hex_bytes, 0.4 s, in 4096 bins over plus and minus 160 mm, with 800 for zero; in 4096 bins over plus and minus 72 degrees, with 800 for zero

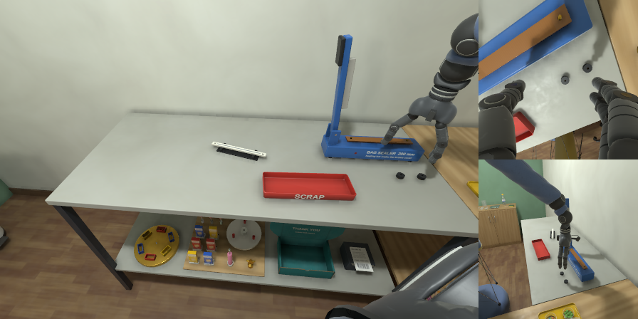R 577 465 608, 0 100 1, 79 1 -61, 122, tips 0 -73 182, 15 71 183, -15 73 183. Camera 590, 0 65 76, 100 0 0

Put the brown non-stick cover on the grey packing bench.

8008008008008008000008007B07DE80083B7EE8008397EF
